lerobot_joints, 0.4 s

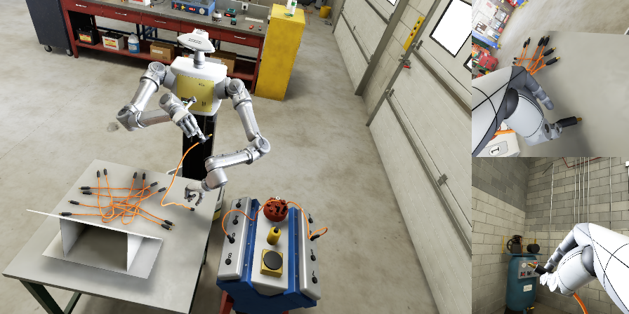R joints 77 19 -41 89 16 -47 80, 756 171 551, 44 75 -50, 72 4 70, 0, tips 17 39 134, 18 59 135, 7 48 68, -11 47 60. L joints 53 40 -42 86 91 -76 -69, 688 139 83, 21 -5 -98, 32 95 2, 15, tips 15 -29 134, 16 -73 135, 7 -46 80, -11 -44 71. Torso joints 772. Base. Camera 1555 304 1200, -75 0 -66, -12 98 14
{"right_j1.pos": 77.5, "right_j2.pos": 18.5, "right_j3.pos": -41.5, "right_j4.pos": 89.3, "right_j5.pos": 16.4, "right_j6.pos": -46.7, "right_j7.pos": 79.5, "right_grip.pos": 0, "right_thumb_x.pos": 16.6, "right_thumb_y.pos": 38.5, "right_thumb_z.pos": 133.5, "right_index_x.pos": 17.6, "right_index_y.pos": 59.0, "right_index_z.pos": 134.7, "right_middle_x.pos": 7.4, "right_middle_y.pos": 48.4, "right_middle_z.pos": 67.9, "right_ring_x.pos": -10.7, "right_ring_y.pos": 46.9, "right_ring_z.pos": 60.3, "left_j1.pos": 53.2, "left_j2.pos": 39.7, "left_j3.pos": -42.3, "left_j4.pos": 86.1, "left_j5.pos": 91.1, "left_j6.pos": -76.0, "left_j7.pos": -68.9, "left_grip.pos": 14, "left_thumb_x.pos": 15.0, "left_thumb_y.pos": -28.8, "left_thumb_z.pos": 133.7, "left_index_x.pos": 16.0, "left_index_y.pos": -72.8, "left_index_z.pos": 135.3, "left_middle_x.pos": 7.2, "left_middle_y.pos": -46.5, "left_middle_z.pos": 80.1, "left_ring_x.pos": -10.7, "left_ring_y.pos": -43.9, "left_ring_z.pos": 70.8, "t1.pos": 772.5, "forward.pos": 0.0, "left.pos": 0.0, "turn_left.pos": 0.0}

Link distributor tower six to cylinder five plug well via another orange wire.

{"right_j1.pos": 77.3, "right_j2.pos": 18.5, "right_j3.pos": -41.5, "right_j4.pos": 89.3, "right_j5.pos": 16.2, "right_j6.pos": -46.6, "right_j7.pos": 79.5, "right_grip.pos": 0, "right_thumb_x.pos": 16.1, "right_thumb_y.pos": 72.5, "right_thumb_z.pos": 117.6, "right_index_x.pos": 24.1, "right_index_y.pos": 28.0, "right_index_z.pos": 117.7, "right_middle_x.pos": 7.3, "right_middle_y.pos": 48.4, "right_middle_z.pos": 67.8, "right_ring_x.pos": -10.7, "right_ring_y.pos": 47.0, "right_ring_z.pos": 60.4, "left_j1.pos": 51.6, "left_j2.pos": 38.0, "left_j3.pos": -44.3, "left_j4.pos": 82.6, "left_j5.pos": 89.9, "left_j6.pos": -72.9, "left_j7.pos": -72.7, "left_grip.pos": 14, "left_thumb_x.pos": 14.9, "left_thumb_y.pos": -28.9, "left_thumb_z.pos": 133.8, "left_index_x.pos": 15.8, "left_index_y.pos": -73.3, "left_index_z.pos": 135.0, "left_middle_x.pos": 7.1, "left_middle_y.pos": -46.8, "left_middle_z.pos": 79.5, "left_ring_x.pos": -10.7, "left_ring_y.pos": -43.7, "left_ring_z.pos": 70.6, "t1.pos": 773.8, "forward.pos": 0.0, "left.pos": 0.0, "turn_left.pos": 0.0}
